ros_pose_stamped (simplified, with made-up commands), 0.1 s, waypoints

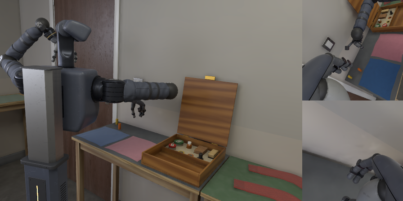R 512 -216 139, 0 -2 -100, 74 -67 2, 33, tips 15 23 124, 24 71 125, 7 71 125, -10 40 66, -21 40 59. L 300 181 483, -1 -4 -100, -47 88 -3, 96, tips 15 12 123, 21 -106 124, 4 -106 125, -13 -107 122, -28 -104 102. Base. Camera -856 -607 564, 95 21 -22, 23 -97 6
right_pose: {position: {x: 0.5121, y: -0.2163, z: 0.1386}, orientation: {x: 0.914, y: 0.406, z: -0.002, w: 0.010}}
right_gripper: {position: 0.0327}
right_thumb: {thumb_x: 0.0149, thumb_y: 0.0231, thumb_z: 0.1242}
right_index: {index_x: 0.0239, index_y: 0.0711, index_z: 0.1253}
right_middle: {middle_x: 0.0066, middle_y: 0.0706, middle_z: 0.1251}
right_ring: {ring_x: -0.0097, ring_y: 0.0399, ring_z: 0.0660}
right_little: {little_x: -0.0210, little_y: 0.0395, little_z: 0.0593}
left_pose: {position: {x: 0.3002, y: 0.1809, z: 0.4830}, orientation: {x: 0.244, y: -0.970, z: 0.019, w: 0.010}}
left_gripper: {position: 0.0960}
left_thumb: {thumb_x: 0.0150, thumb_y: 0.0120, thumb_z: 0.1231}
left_index: {index_x: 0.0211, index_y: -0.1057, index_z: 0.1242}
left_middle: {middle_x: 0.0040, middle_y: -0.1062, middle_z: 0.1253}
left_ring: {ring_x: -0.0126, ring_y: -0.1069, ring_z: 0.1215}
left_little: {little_x: -0.0282, little_y: -0.1044, little_z: 0.1022}
base: {forward: 0.0000, left: 0.0000, turn_left: 0.000}

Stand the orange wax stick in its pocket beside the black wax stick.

right_pose: {position: {x: 0.5424, y: -0.1270, z: 0.1386}, orientation: {x: 0.913, y: 0.408, z: -0.001, w: 0.015}}
right_gripper: {position: 0.0341}
right_thumb: {thumb_x: 0.0148, thumb_y: 0.0217, thumb_z: 0.1242}
right_index: {index_x: 0.0239, index_y: 0.0721, index_z: 0.1253}
right_middle: {middle_x: 0.0058, middle_y: 0.0714, middle_z: 0.1251}
right_ring: {ring_x: -0.0098, ring_y: 0.0399, ring_z: 0.0656}
right_little: {little_x: -0.0207, little_y: 0.0395, little_z: 0.0593}
left_pose: {position: {x: 0.3001, y: 0.1803, z: 0.4822}, orientation: {x: 0.244, y: -0.970, z: 0.020, w: 0.010}}
